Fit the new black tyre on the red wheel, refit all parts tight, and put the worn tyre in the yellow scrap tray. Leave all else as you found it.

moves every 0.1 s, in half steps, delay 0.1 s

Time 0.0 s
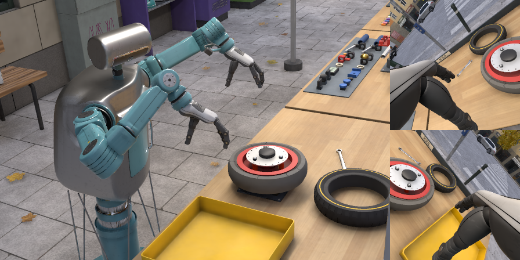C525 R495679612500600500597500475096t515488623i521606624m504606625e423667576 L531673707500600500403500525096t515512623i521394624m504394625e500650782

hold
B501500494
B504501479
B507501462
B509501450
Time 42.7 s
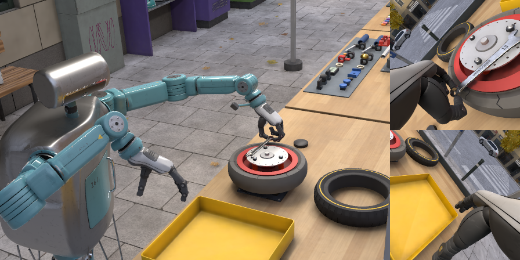C525 R464680548500600500598500479096t515488623i521606624m504606625e391650501 L552720684500600500419500558007t518470607i518439609m506457574e468679728

Lt500498498i500503498m500500497
Lt500496498i501505497
Lt500496498m500500497
Lt500495498i501506497m500500497
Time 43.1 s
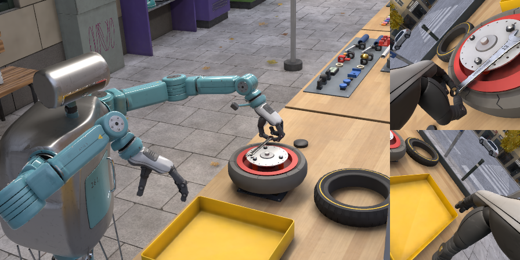C525 R464680548500600500598500479096t515488623i521606624m504606625e391650501 L552720684500600500419500558006t518469606i518440608m506457571e468679728

Lt500495498m500500497
Lm500500497
Lm500500497
hold
L504500505m500500497
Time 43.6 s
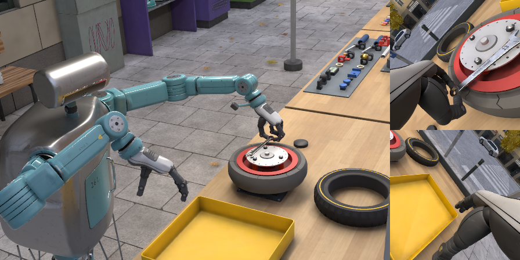C525 R464680548500600500598500479096t515488623i521606624m504606625e391650501 L552720684500600500419500558005t518468606i518439608m506457567e468679728

L509498512
L512496520
L514496528500496500500m500499498
L503496527500486500500
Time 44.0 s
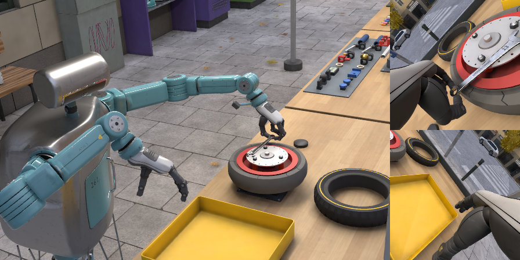C525 R464680548500600500598500479096t515488623i521606624m504606625e391650501 L554720687500600500418500558005t518468606i518439608m506457565e468679727

L483496518500474500500
L465498510500468500500
L459500505500466500500
L464500503500470500500
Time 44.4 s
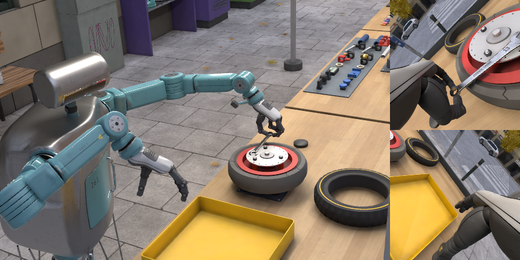C525 R464680548500600500598500479096t515488623i521606624m504606625e391650501 L549719691500600500409500541005t518468606i518439608m506456563e463679735

L474500502500476500500
L484500500499486502500
L493500501
Le499492502
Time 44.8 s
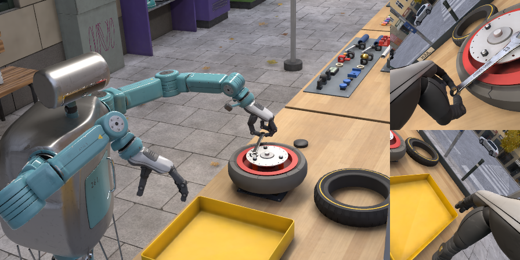C525 R464680548500600500598500479096t515488623i521606624m504606625e391651501 L544719691500600500404500528005t518468606i518439608m506456563e460678738

L500500500500500500500
hold
hold
L499500497500498500500
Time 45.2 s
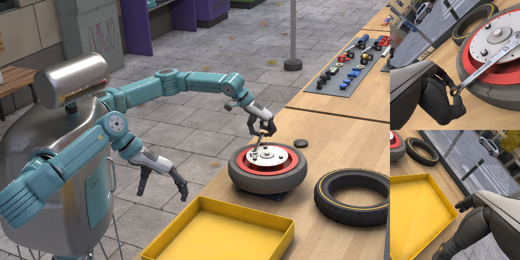C525 R464680548500600500598500479096t515488623i521606624m504606625e391651501 L544719692500600500404500527005t518468606i518439608m506456563e460677738

L497500494500496500500
L498500492
L499500490
hold
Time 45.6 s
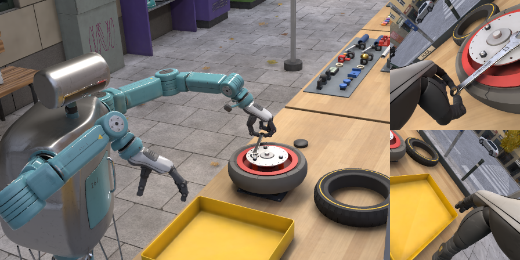C525 R464680548500600500598500479096t515488623i521606624m504606625e391651501 L544719690500600500403500526005t518468606i518439608m506456563e461677738

hold
hold
L498498495500498500500
L498498487
L497500485
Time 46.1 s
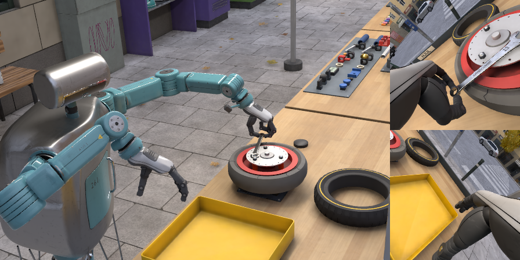C525 R464680548500600500598500479096t515488623i521606624m504606625e391651501 L544719689500600500403500525005t518468606i518439608m506456563e461677737

L497500489
L498500495
hold
hold
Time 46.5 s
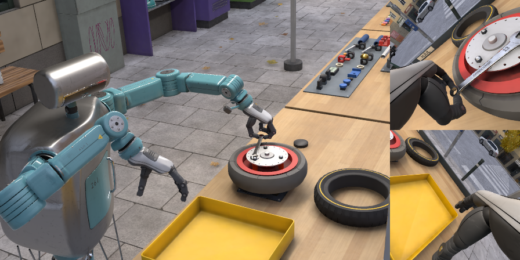C525 R464680548500600500598500479096t515488623i521606624m504606625e391651501 L543719687500600500403500525005t518468606i518439608m506456563e462677737

hold
L499500497
L500500496
L501500494
L500500496
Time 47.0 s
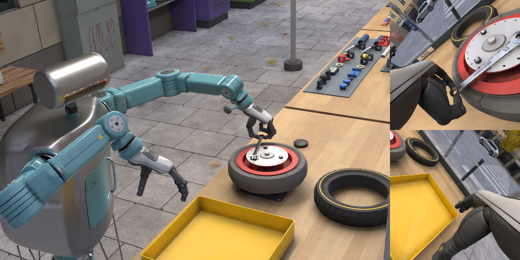C525 R464680548500600500598500479096t515488623i521606624m504606625e391651501 L543719686500600500403500525005t518468606i518439608m506456563e462677736

L494500499500496500500
L487500502500492500500
L479500505500484500500
L472500505500478500500
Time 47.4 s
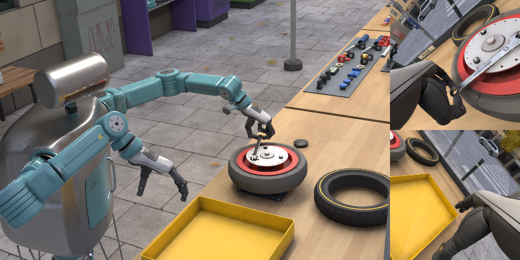C525 R464680548500600500598500479096t515488623i521606624m504606625e391651501 L541719686500600500402500519005t518468606i518439608m506456563e461677738

L460500506500472500500
L450500504501466503500
L444500501500462500500
L445500497500460500500
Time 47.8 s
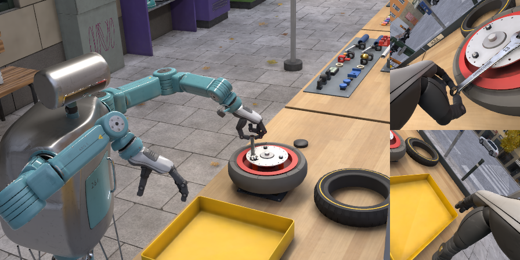C525 R464680548500600500598500479096t515488623i521606624m504606625e391651501 L532719687500600500400500495005t518467606i518439608m506456563e458677741

L447500493500462500500
L448500490501462503500e506492494
L449500485501462503500e511490488
L451498482502462501500
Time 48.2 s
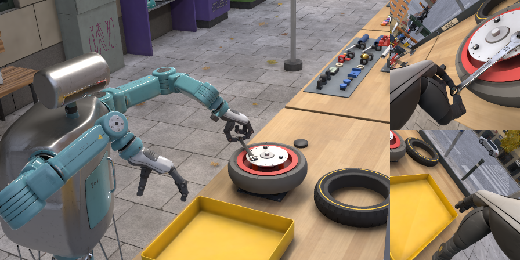C525 R464680548500600500598500479096t515488623i521606624m504606625e391651501 L520719685500600500406500467005t518468606i518439608m506456563e459676740

L453500478500462500500
L454500475499462502500
L455500470499462502500e529494464
L457500467500462500500e531478456
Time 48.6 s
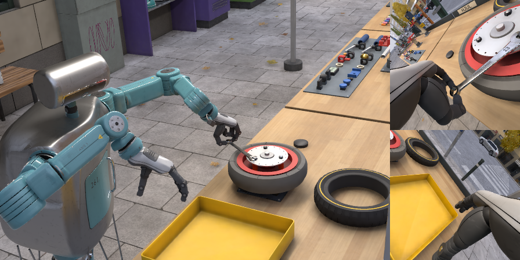C525 R464681548500600500598500479096t515488623i521606624m504606625e391651501 L510719680500600500418500442005t518468606i518439608m506456563e464676734

L459500466502462501500e532468451
L463500464501462503500e531462444
L467500461499460502500e528464445
L469498460500462500500e526466441
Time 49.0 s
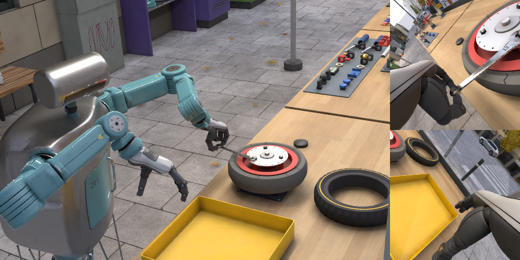C525 R464680548500600500598500479096t515488623i521606624m504606625e391651501 L502719672500600500438500421005t518467606i518439608m506456563e470668723

L478498470500472500500e518474451
L488500480500482500500e509480471
L497500494500494500500e501482489
L503500504500504500500e495484504
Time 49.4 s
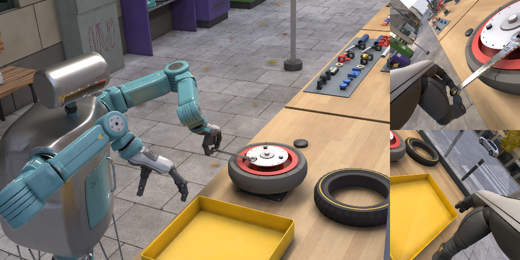C525 R464680548500600500598500479096t515488623i521606624m504606625e391650501 L499719668500600500450500413005t518467606i518439608m506456563e472663716

L503500506
hold
hold
hold
L492500502
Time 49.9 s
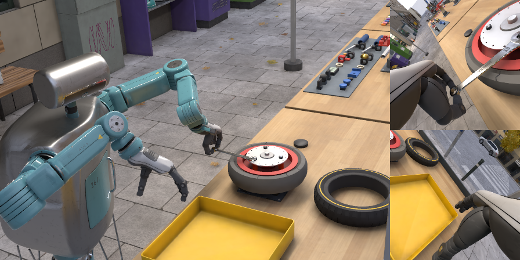C525 R464680548500600500598500479096t515488623i521606624m504606625e391651501 L499719668500600500448500415005t518467606i518439608m506456563e472662717

L484500505e495492509
L478496506e492482510
L478488506e492478507
L489472503e489464503
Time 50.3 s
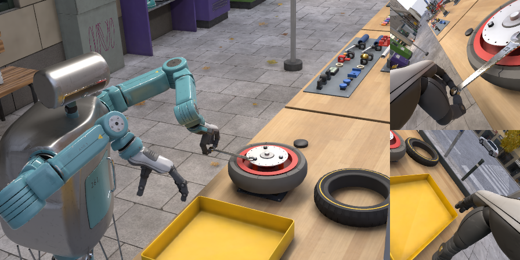C525 R464680548500600500598500479096t515488623i521606624m504606625e391651501 L496719670500600500448500415005t518467606i518439608m506456563e470660718

L501454498e485450498
L512432491e479428488
L521420487e473418478
L532412479e470414467
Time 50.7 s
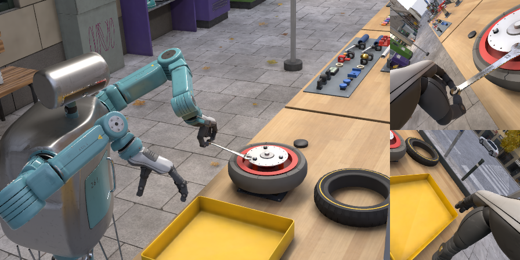C525 R464681548500600500598500479096t515488623i521606624m504606625e391651501 L497707669500600500448500415005t518467606i518439608m506456563e466646715

L541416475e471422457
L551422469e481444451
L557430467e493468450
L551440469e494474449
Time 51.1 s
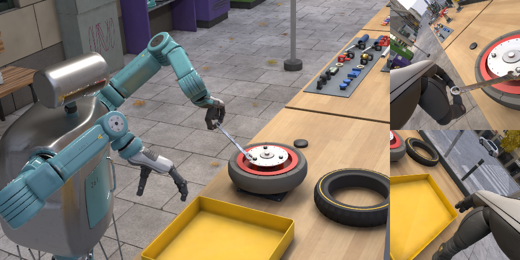C525 R464681548500600500598500479096t515488623i521606624m504606625e391651501 L506690663499600500448500414005t518468606i518439608m506456563e462633705

L541444475e491474454
L524442486e489478471
L509442496e487482486
L503454499
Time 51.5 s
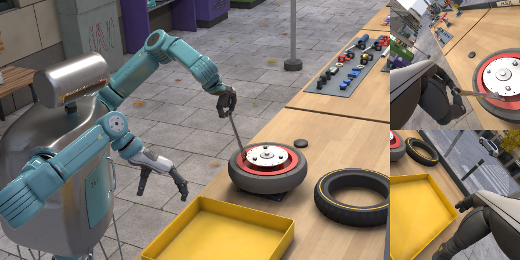C525 R464680548500600500598500479096t515488623i521606624m504606625e391650501 L513677658499600500448500414005t518468606i518439608m506456563e460629698

L500472500
L498486499
hold
L500500500
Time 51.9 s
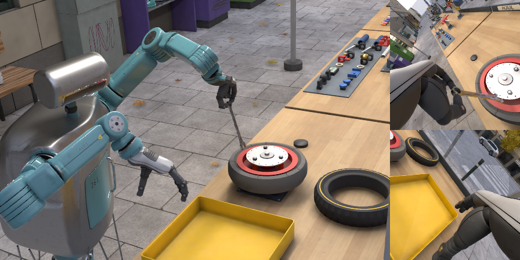C525 R464680548500600500598500479096t515488623i521606624m504606625e391651501 L513672658500600500448500414005t518468606i518439608m506456563e459628697

hold
hold
hold
B501503499
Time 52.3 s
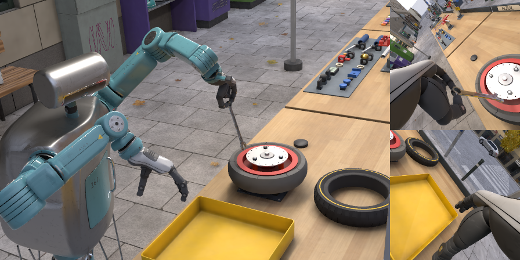C525 R464680548500600500598500479096t515488623i521606624m504606625e391651501 L513672658500600500448500415005t518468606i518439608m506456563e459628697

B505511496
B509522493
B514533490
B518542487
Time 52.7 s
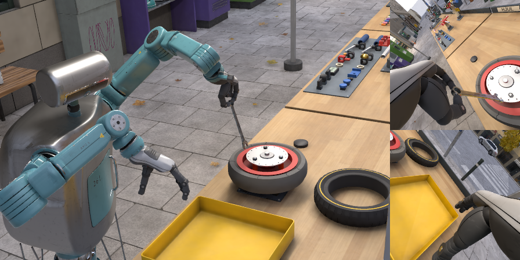C525 R467681552500600500598500478096t515488623i521606624m504606625e394651508 L517672662500600501447501415005t518468606i518439608m506456563e466628703

B521549484
B524554482
B525557481
B525557481
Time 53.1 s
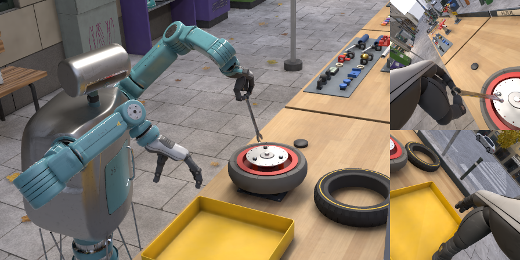C525 R477680567500600500596500473096t515488623i521606624m504606625e402651528 L533672674500600501443500418005t518468606i518439608m506456563e485628718

L500500500498500499500 B525556482
B523552483
B520546485
B516537488
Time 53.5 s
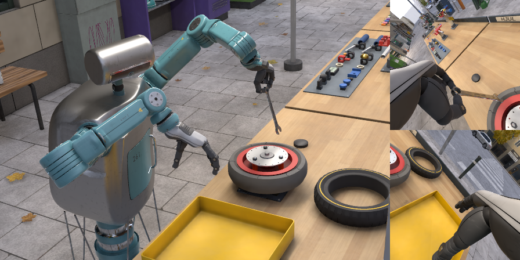C525 R489680583500600500595500468096t515488623i521606624m504606625e411651547 L551672687500600500438500421005t518468606i518439608m506456563e504628733

B512528491
B508518494
B503508497
B502506498
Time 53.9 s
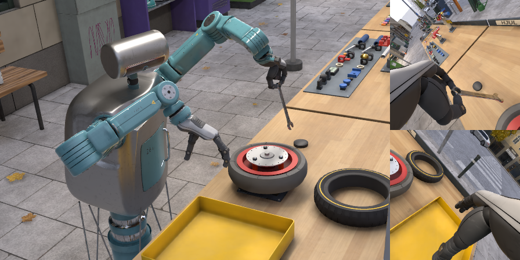C525 R495680590500600500594500465096t515488623i521606624m504606625e415650554 L559672692500600500436500423005t518468606i518439608m506456563e511628738

B504515495
B507529491
B510541488
B513549485
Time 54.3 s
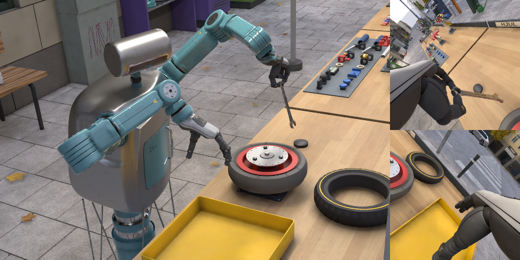C525 R497681595500600500593500464096t515488623i521606624m504606625e418651563 L564672696500600500435500424005t518468606i518439608m506456563e519628745

B516555483
B517559481
B517561481
B516560481
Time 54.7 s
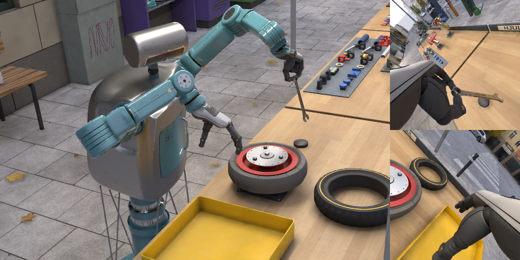C525 R507681611500600500591500459096t515488623i521606624m504606625e427651584 L579672709500600500431500428005t518468606i518439608m506456563e538628761

B515557482
B514551484
B512543487
B509533490
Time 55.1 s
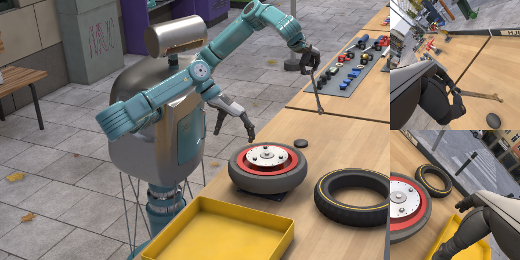C525 R518680627500600500589500454096t515488623i521606624m504606625e436651603 L595672721500600500427500432005t518468606i518439608m506456563e555628774

B505522493
B502510496
hold
hold
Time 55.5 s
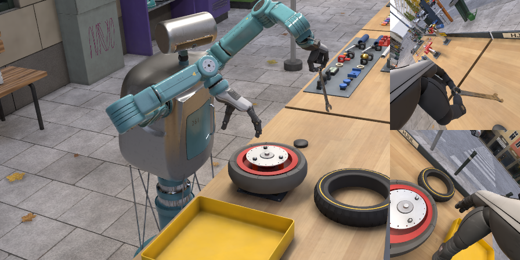C525 R522680632500600500588500452096t515488623i521606624m504606625e438650608 L600672724500600500426500433005t518468606i518439608m506456563e560628777

hold
hold
hold
hold
